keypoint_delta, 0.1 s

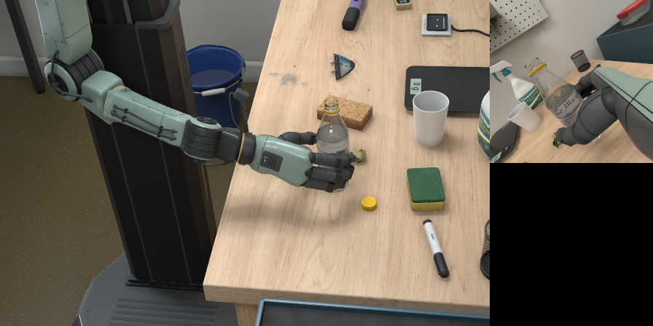R 72 1064 1237, 76 39 52, 57 0 -82, 71, tips 20 13 149, 27 102 150, 5 106 150, -16 106 145. Camera 1153, -6 66 75, 100 10 0

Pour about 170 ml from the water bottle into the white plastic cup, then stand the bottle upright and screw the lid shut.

R504500502496500504503500494t500495500i500503500m500499500r500500500
